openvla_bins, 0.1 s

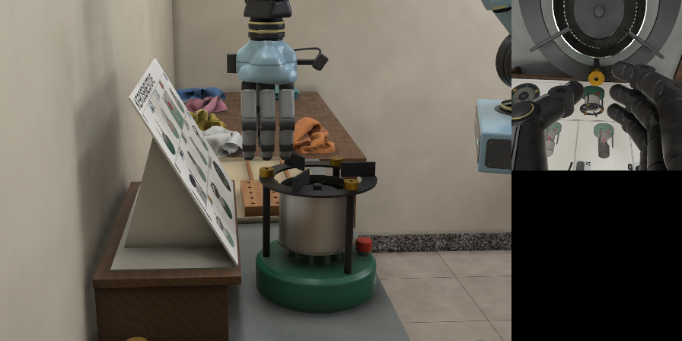R 17 -47 1201, 0 96 29, 4 29 -96, 31, tips 0 -28 176, 30 26 178, 0 26 178, -30 26 178. Base. Camera 1369, 0 -96 -29

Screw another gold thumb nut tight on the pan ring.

128 135 130 128 129 128 52 128 128 128 128 128 128 128 128 128 128 128 128 128 128 128
